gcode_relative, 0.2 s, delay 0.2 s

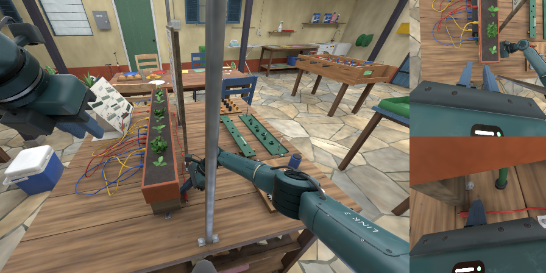R 524 90 22, -21 68 -70, 95 30 0, 0. L 371 220 412, 50 0 -87, 0 -100 0, 25. Base. Head 0 35. Camera 117 0 580, 82 0 -58, 0 -100 0

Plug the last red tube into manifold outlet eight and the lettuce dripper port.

T1 G91 G1 X0.0 Y-0.1 Z-0.3
